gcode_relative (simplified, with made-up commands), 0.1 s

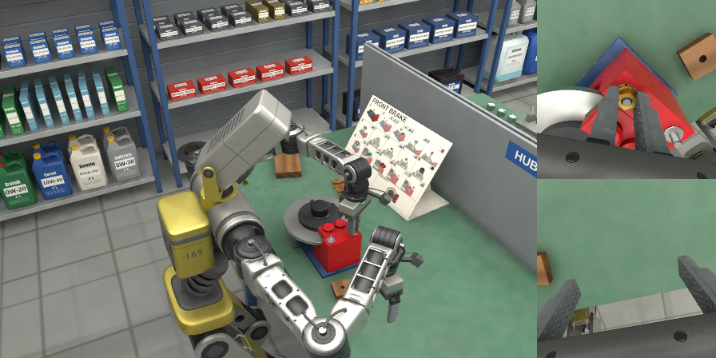R 329 -361 132, 0 -1 -100, -1 -100 1, 100. L 408 -98 144, 0 0 -100, -86 -51 0, 16. Base. Camera -223 -1075 1149, 29 76 -58, 92 -39 -5

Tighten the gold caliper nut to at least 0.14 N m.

T2 G91 G1 X0.0 Y0.0 Z0.0 A0.1 B0.1 C0.1 S0.1
